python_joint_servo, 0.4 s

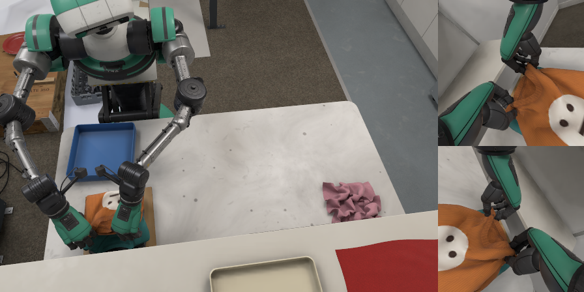R joints 101 17 -70 50 77 -68 -6, 740 -66 113, -7 -6 -100, 80 60 -9, 0, tips 17 44 122, 23 58 126, 4 56 125, -12 51 122, -28 54 109. L joints 104 15 -75 52 74 -68 7, 734 54 111, -9 6 -99, -86 49 11, 1, tips 16 -42 122, 22 -58 126, 4 -57 126, -13 -52 121, -28 -53 110. Torso joints 124. Base. Camera 1092 262 1093, -53 8 -85, 13 99 2
right.servo_j([1.764, 0.297, -1.213, 0.881, 1.341, -1.193, -0.110])
right.gripper.move(0.000)
right.move_thumb(0.017, 0.044, 0.122)
right.move_index(0.023, 0.058, 0.126)
right.move_middle(0.004, 0.056, 0.125)
right.move_ring(-0.012, 0.051, 0.122)
right.move_little(-0.028, 0.054, 0.109)
left.servo_j([1.807, 0.255, -1.313, 0.913, 1.293, -1.192, 0.119])
left.gripper.move(0.001)
left.move_thumb(0.016, -0.042, 0.122)
left.move_index(0.022, -0.058, 0.126)
left.move_middle(0.004, -0.057, 0.126)
left.move_ring(-0.013, -0.052, 0.121)
left.move_little(-0.028, -0.053, 0.110)
torso.move(0.124)
base.move(0.000, 0.000, 0.000)

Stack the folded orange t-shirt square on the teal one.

right.servo_j([1.754, 0.280, -1.213, 0.847, 1.337, -1.176, -0.129])
right.move_thumb(0.019, 0.069, 0.109)
right.move_index(0.020, 0.041, 0.119)
right.move_middle(0.005, 0.048, 0.121)
right.move_ring(-0.012, 0.052, 0.122)
left.servo_j([1.794, 0.238, -1.313, 0.878, 1.290, -1.173, 0.100])
left.gripper.move(0.000)
left.move_thumb(0.019, -0.068, 0.109)
left.move_index(0.020, -0.040, 0.118)
left.move_middle(0.004, -0.048, 0.120)
left.move_ring(-0.013, -0.051, 0.121)
